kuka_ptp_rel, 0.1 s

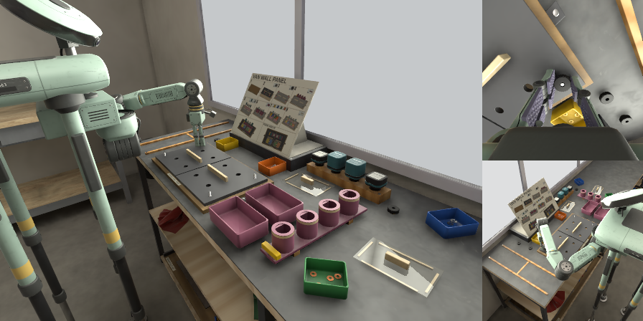R joints -85 98 75 122 76 99 -1, 589 154 49, -1 1 -100, 62 78 0, 28. Torso joints 580. Base. Camera 76 -1020 514, 48 77 -42, 83 -55 -7

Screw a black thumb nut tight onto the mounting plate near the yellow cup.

PTP_REL {A1 0.10, A2 -0.67, A3 -0.40, A4 0.07, A5 0.38, A6 0.64, A7 11.95}
GRIP(22.0)
